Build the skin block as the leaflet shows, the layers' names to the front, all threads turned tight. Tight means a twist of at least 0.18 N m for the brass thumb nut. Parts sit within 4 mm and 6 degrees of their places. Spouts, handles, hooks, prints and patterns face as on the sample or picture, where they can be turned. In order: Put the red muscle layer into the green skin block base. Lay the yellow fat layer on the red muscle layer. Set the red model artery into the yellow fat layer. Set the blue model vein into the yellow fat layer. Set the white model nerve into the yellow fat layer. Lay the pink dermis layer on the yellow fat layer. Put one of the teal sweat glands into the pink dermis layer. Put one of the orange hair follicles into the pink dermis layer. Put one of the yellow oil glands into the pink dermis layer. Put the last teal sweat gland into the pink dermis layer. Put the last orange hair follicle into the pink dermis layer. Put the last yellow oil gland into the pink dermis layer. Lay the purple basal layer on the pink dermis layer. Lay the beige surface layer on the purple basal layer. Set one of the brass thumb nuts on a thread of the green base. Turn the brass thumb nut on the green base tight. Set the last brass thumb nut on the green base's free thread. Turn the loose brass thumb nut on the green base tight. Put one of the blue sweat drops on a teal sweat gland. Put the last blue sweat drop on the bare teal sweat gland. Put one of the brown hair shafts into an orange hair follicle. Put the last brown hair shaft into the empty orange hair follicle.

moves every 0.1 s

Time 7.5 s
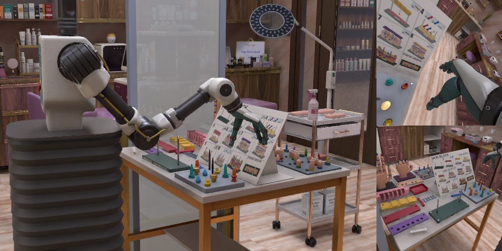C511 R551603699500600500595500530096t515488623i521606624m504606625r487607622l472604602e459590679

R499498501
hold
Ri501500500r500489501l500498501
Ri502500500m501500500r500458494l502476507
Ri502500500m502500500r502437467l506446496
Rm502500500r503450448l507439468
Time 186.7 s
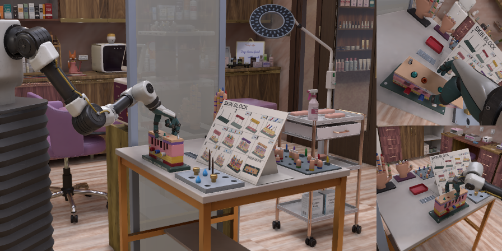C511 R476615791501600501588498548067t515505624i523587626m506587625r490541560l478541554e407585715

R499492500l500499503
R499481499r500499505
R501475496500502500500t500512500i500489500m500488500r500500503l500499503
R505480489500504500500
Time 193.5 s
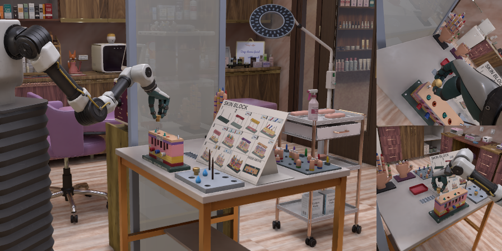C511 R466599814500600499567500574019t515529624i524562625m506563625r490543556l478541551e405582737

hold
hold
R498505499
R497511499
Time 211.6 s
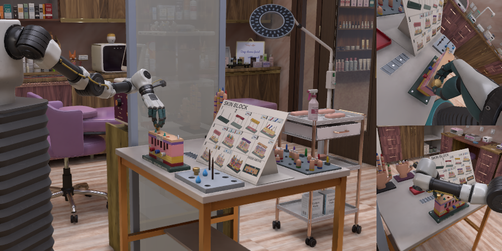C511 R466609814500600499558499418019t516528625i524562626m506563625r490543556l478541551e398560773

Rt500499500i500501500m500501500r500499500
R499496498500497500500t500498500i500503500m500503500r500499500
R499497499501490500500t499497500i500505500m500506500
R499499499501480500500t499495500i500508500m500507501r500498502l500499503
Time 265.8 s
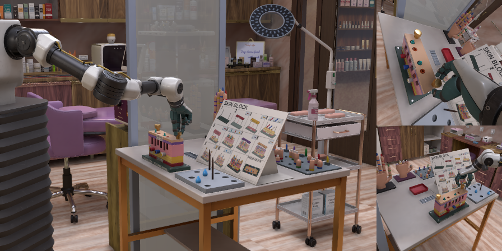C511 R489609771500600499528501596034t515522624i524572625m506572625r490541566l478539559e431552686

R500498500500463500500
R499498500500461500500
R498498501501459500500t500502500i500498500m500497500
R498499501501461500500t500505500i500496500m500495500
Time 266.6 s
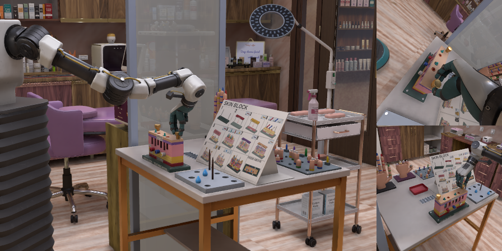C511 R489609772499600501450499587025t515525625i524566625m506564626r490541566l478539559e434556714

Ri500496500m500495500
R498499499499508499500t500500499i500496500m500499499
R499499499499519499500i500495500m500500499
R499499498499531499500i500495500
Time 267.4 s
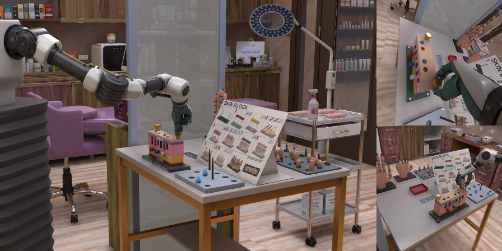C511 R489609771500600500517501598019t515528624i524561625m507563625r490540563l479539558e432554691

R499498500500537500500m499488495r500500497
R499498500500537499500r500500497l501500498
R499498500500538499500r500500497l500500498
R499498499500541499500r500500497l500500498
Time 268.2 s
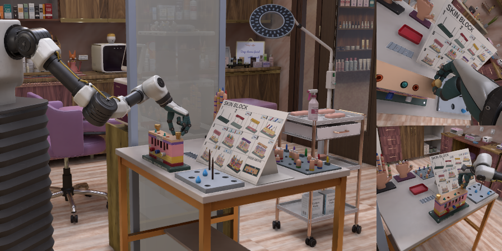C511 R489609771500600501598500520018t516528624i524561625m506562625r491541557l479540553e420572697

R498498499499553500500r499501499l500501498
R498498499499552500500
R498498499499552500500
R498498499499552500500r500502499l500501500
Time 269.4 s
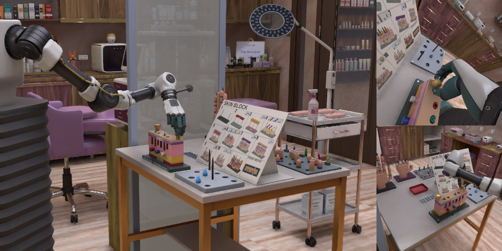C511 R489609771500600500537500407018t516528624i524562625m506562625r490544556l478542551e415570745

R498496500500495501500t500505499i499498499m500497499
R498495500t500499500i500501500m500501500
R498496499501496500500t500496500i500502500m500503500
R499497499501490500500t499495500i500504500m500504500
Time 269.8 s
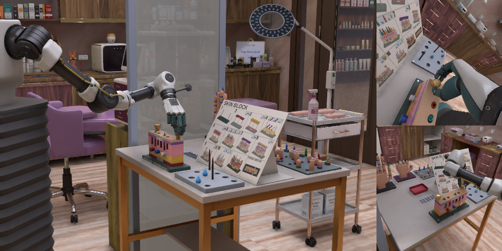C511 R489608771500600500542500409024t517526624i524565626m506565626r490544556l478542551e415571745

R499499499500481500500t499493500i500508499m500508499r500498503l501498503
R500500500500467500500t499497500i499508499r500499503l500499503
R500500499500455500500i500504500m500504500r500498506l501498505
R499498499501449500500r500499503l500499503
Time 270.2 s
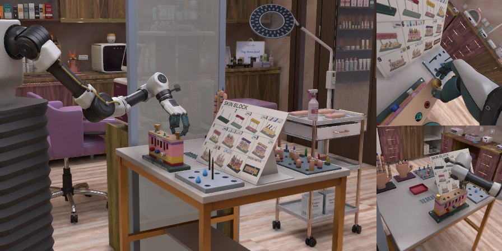C511 R489609771499600500574500432035t516522624i524573625m506572625r490542560l478540554e413577733

R499497499501448500500
R499498500501447500500i500499500r500500502l500500502
R499498500500448500500
R498498501500447500500r500500502
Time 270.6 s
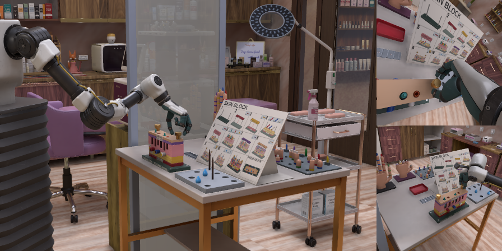C511 R489609771500600499600500507035t515522624i524572625m506572626r490541563l478540558e416578709

R498498501501447500500r500500502l501500502
R498498501501448500500r500500502
R499498500501449501500
R499498500501454501500r500499501
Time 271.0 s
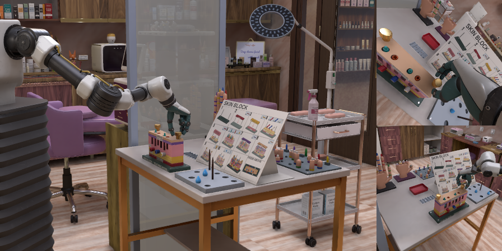C511 R489609771500600498570501571035t515522624i524572625m506572626r490541565l479539559e426562688

R500497500502460501500r500499501
R500497501501463500500
R501497500501464500500
R500498500500464500500
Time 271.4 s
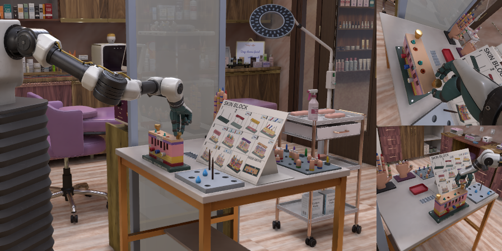C511 R489609771500600499526501596035t515522624i524572625m506572626r490540566l479539559e431552686

R500498500500463500500
R499498501500461500500
R499498501501459500500t500503500i500497500m500496500
R498499501500462500500t500504500i500495500m500494500
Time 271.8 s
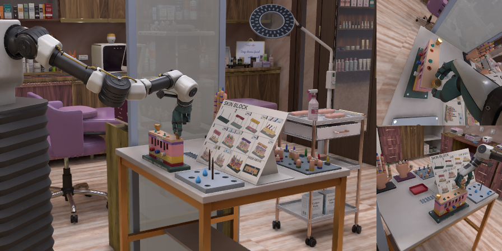C511 R489609771500600500474500597031t516523624i524570625m506570626r490540566l479539559e433556700

R497499501500467500500
R497499500500478500500t499503500i500495500m500494500
Rt499503500i500495500m500494500
R498498499t499499500i500495500m500494500
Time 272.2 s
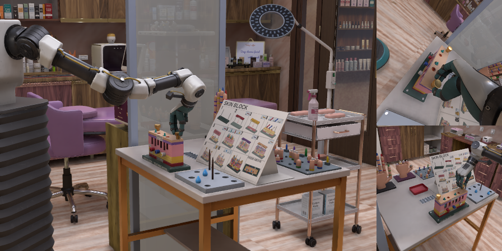C511 R489609771500600500450500587022t515526624i524564625m506563626r490540566l479539559e434556714

Ri500495500m500494500
R499498499499509499500i500495500m500499499
R499499498499521499500i499494500
R499499497499532500500t500507499i499497499m500495498
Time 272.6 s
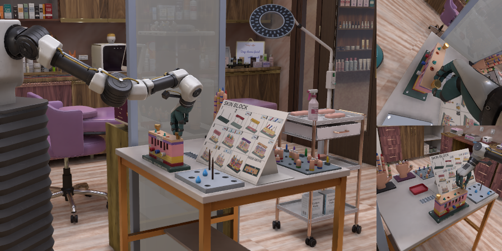C511 R489609772500600499466501594022t515524624i524560626m506562625r490540566l479539559e433557709

R499499497500538500500t501514497i498494497m500491497r500500497l500500498
R500499498500540500500t502520495i498491496m499487496
R499499499500539500500i498490496m499487495r500500497l501500497
R499499499501538500500i498489496m499486494r500500497
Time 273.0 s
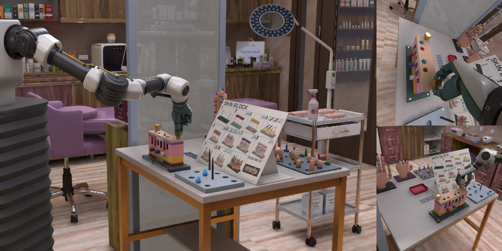C511 R489609772500600499519501598018t515527624i524560625m506561626r490540563l479540557e432554691

R498499499501537499500m500487494r500500497l501501498
R498498499500536499500r500500497l500500498
R498498499500537500500r500500497l500500498
R498499499500540500500
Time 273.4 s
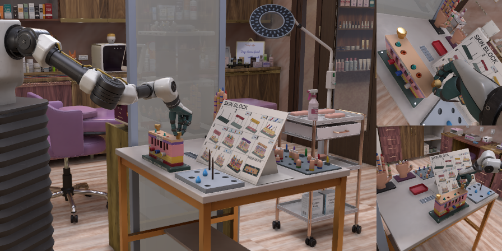C511 R489609772500600500558500582018t515527624i524560625m506561626r490540560l479540554e429556685

R498499498500546500500i498490497r500501497l500501498
R498499498499551500500
R498499499499554500500
R498499499499553500500r499501499l500501498
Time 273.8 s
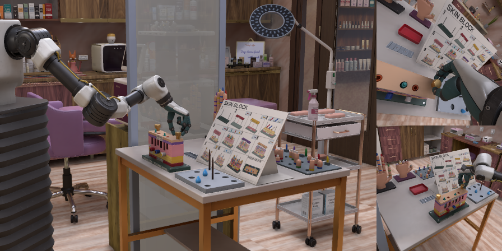C511 R490609771500600500596500529018t515527624i525560626m506561626r490541557l479541552e420572698

R497498499500553500500
R497498499499553500500
R497499499499553500500m499487494r500502499
R497498499499553500500
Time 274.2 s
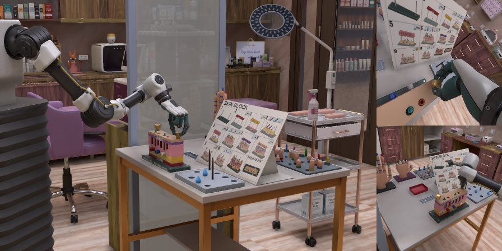C511 R490609771500600501587501451018t515527624i524560626m506561626r490542556l478542551e413580723

R497498499499553500500
R497498500499549500500
R496498500499540500500
R496498500500527500500
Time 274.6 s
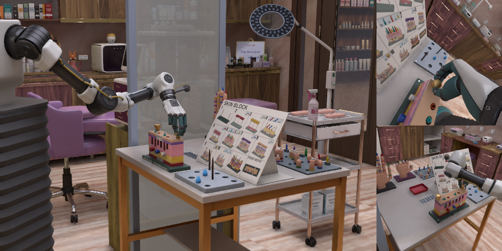C511 R489609771500600500543500410018t515527624i525560626m506561626r490543556l478542551e415572742

R496498500500513500500
hold
R497498500500501500500
hold
hold
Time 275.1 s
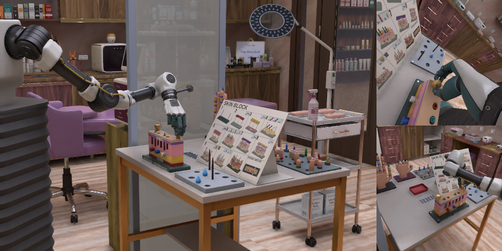C511 R489609771500600500537500407018t515527624i525560626m506561626r490543556l478542551e416570745

R497497501500498500500t501513496i498493497m500490495
R497496501500496500500t500505499i499498499m500496499
R497495500t500499500i500501500m500501500
R497496500500497500500t500497500i500503500m499503500
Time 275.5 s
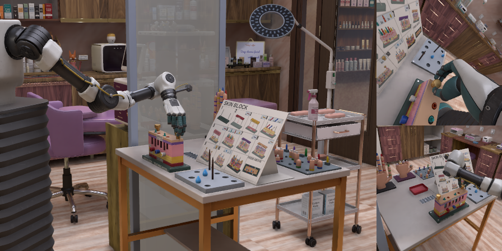C511 R489609771500600500540500408021t515527624i525562626m506563627r490543556l478542551e415570745

R498497500500491500500t500495500i500504500m500504499
R499499500500481500500t500492500i500510499m500510499r500498504l500499504
R500499499501466500500t500497500i499510499m500508499r500499504l500499503
R499499499501453500500t500500501i499506500m500504500r500498507l501498505
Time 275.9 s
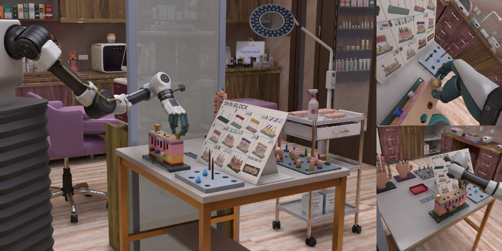C511 R489609771499600500568501427037t515520624i524573625m506572625r490542559l478541554e414575738

R499498498500446500500t500502500i499500500r500499504l500500503
R499498499500445500500r500500503l500500503
R499498500500445500500r500500502l500500503
R498498501501446500500r500500502l500500502
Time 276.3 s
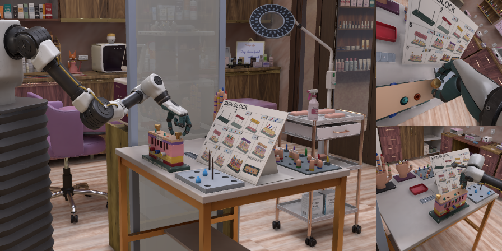C511 R489609771500600499600500494034t515522624i524571625m506572626r490541564l478540558e415579713

R498498501501445500500r500500502
R499498501501445500500r500500502l501500501
R499497500501448500500r500499501
R499497500501451501500t500502500i500498500m500497499l501499501
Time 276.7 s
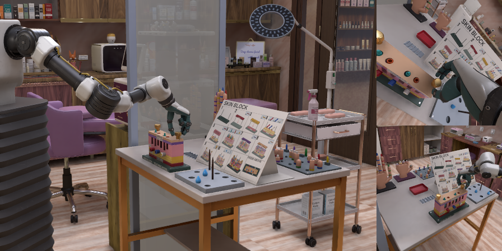C511 R489609771500600499577501563034t515522624i524571625m506571626r490540566l479540559e424565690

R499497501501458501500t500504500i500496500m500494499
R500498501501466500500t500504500i500496500m500495500
R501499501501478500500t500504500i500496500m500496500
R501498500501490500500t500504500i500496500m500501500
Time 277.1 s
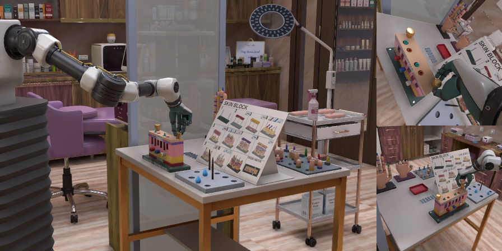C511 R489609771500600499545500589024t515527624i524566625m506566625r490540566l479539560e430554685

R500498500t500504500i500496500
Rt500499500i500496500
R499499500500508500500i500496500
R499499500500519500500t500507498i500498499m500497499
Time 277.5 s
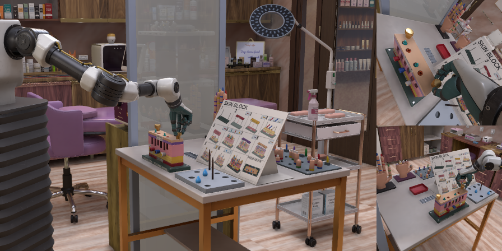C511 R489609771500600500550500586024t515526624i524563626m506568625r490540566l479539560e430553685

R499500500500529500500t501516496i499494498m500493498r500500497l500500498
R499500499500534500500t501514496i499495498m500494498
R499499500500536500500t503514497i498493498r500500497l501500497
R500499500499536500500t505516496i498492498m500494498r500500497
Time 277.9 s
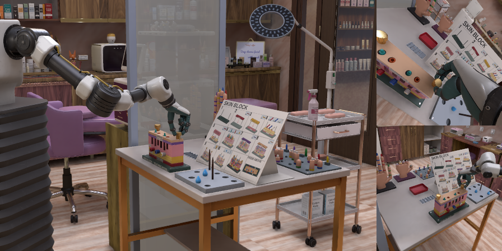C511 R489609771500600500583500555019t512530624i524563625m506566624r490540563l479539557e425563688

R500499500499534500500t506518495i498490497m499492497r500500497l501501498
R500499500499532500500t507521493i498489496m499490496r500500497l500500498
R500499499499523500500t508524492i498488496m499489496r500500497l500500498
Rt509526490i497488495m500488495l500500498
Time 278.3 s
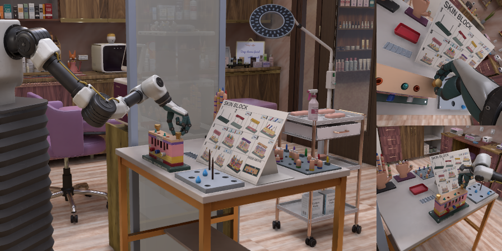C511 R489609772499600500598501521018t511530624i525561625m506565624r490540559l479539554e419574699

Ri497488496r500501498l500501498
Rt510526490r500501498l500501498
R500498498500500499500t511526490m499488495
hold
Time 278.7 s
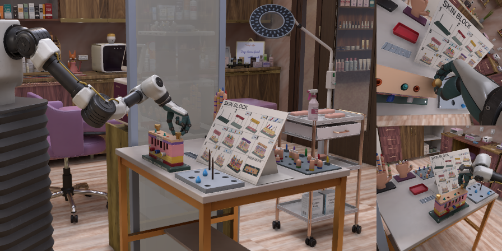C511 R489609771500600500598500521018t511531624i525562625m506565624r491540557l479541552e419574700

Rt511526490r499501499l500501499
R500499499499505500500
R501499498499518500500
R501499498500532500500r500502499
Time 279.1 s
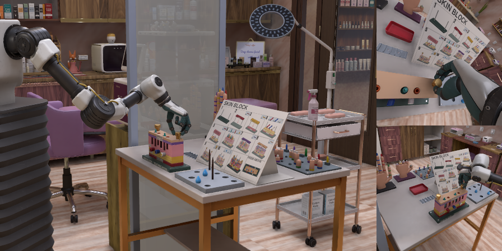C511 R489609771500600500600500506017t514531624i525562625m506564624r490541556l478542551e418576704

R500499498500539500500
R500499499499536500500t510526490i496486495m500490496
R500498499499522500500
R499498499499509500500
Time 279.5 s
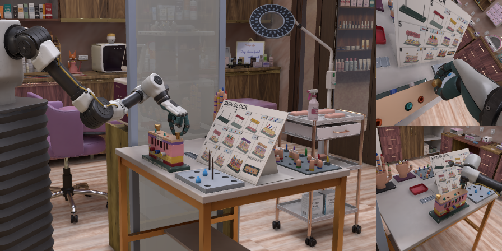C511 R489609772499600500595501468017t511531624i524562625m506564624r490543556l478542551e414580719

hold
Rt514526490i497487495
hold
R499499498500511500500
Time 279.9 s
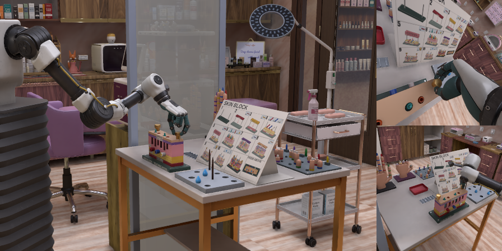C511 R489609771500600500594500466017t511531624i524562625m506564624r490543556l478542551e413580720

R499499498500526500500t515526490
R499499498499537500500
R499498498499540500500
R499498498500530500500t517527489
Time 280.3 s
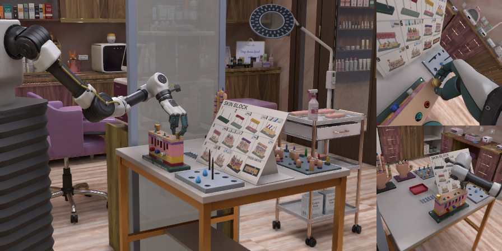C511 R489609771499600500568500427017t511531624i525563625m506563623r490543556l478542551e413577733

R500498499500515500500i496484494
hold
R499498498500501500500
hold
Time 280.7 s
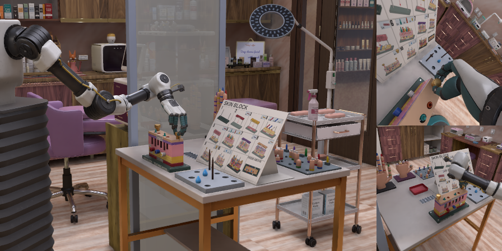C511 R489609771500600500563500423018t516530624i524563625m506563624r490543556l478542551e414576737

Rt510527489i497485494m499491496
R499498499500503500500
R499499499500511500500
R499498499500518500500
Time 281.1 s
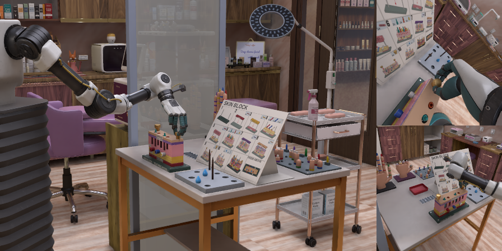C511 R489609771500600500557500418018t516530624i523563625m505564624r490543556l478542551e414575739

R499498498500522500500
R497498498500520500500t505525490i498486495
R495498498500513500500t496519493m501490496
Rt490511495i499493497m501492497
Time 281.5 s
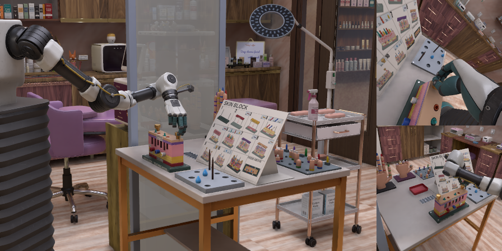C511 R491609771500600500537500407000t529549617i522557623m505561623r490543556l478542551e416570745

Rt490507498i499491497m500491497
hold
Rt491508497m500490497
R493497500500498501500t491503499i499494498m500493497r500500501l500500501
R494496500500496501500t489488504i500503500m500501500r500499504
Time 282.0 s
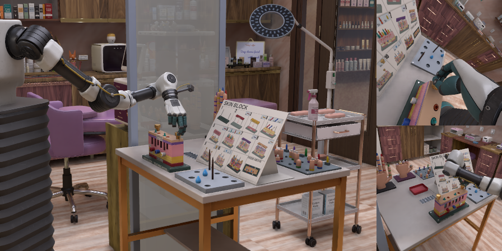C511 R490609770501600500537500407000t529551617i523558624m506561624r490543556l478542551e416570745

R494497501500496501500t487474507i501512501m500509501r500498508l501498505
R494497502500497501500t486471507i501513501m501511501r500499505l500498504
R493499502501492501500t484467507m501509501l500499503
R493503502501483502500t482468505r500500502l500500502
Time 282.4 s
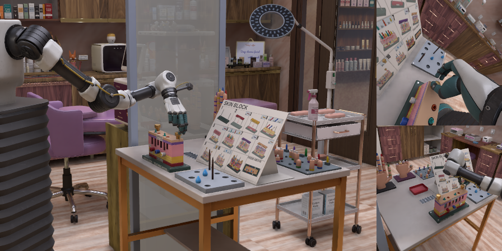C511 R490607771501600500542500409025t523530623i524570625m507571625r490541562l478540556e415571744

R496504500500469501500t484478501
R501500499500456500500t497499500r500500502l500500502
R501499498500448500500t503508500r500500502
R500498499501445500500t505510500l500500502
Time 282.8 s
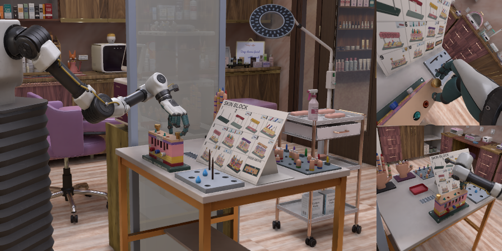C511 R489609771499600499583500444040t511516625i524571625m507572625r490541565l478540558e413579729

R499497500501444500500r500499501l501500501
R498497501501445500500t502503500r500499501
R498497501501444500500l501499501
R498498501501445500500
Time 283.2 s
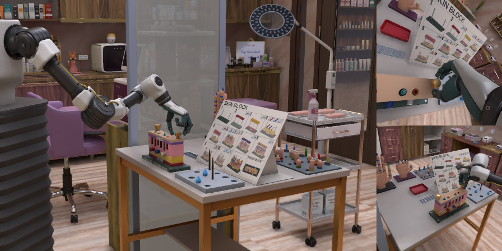C511 R489609771500600499599500517035t515522624i524571625m507572625r490540566l479539559e418575702

R498498501501447500500
R498498501501450501500
R499497501501455501500t500505500i500496501m500496501
R500497501501462500500
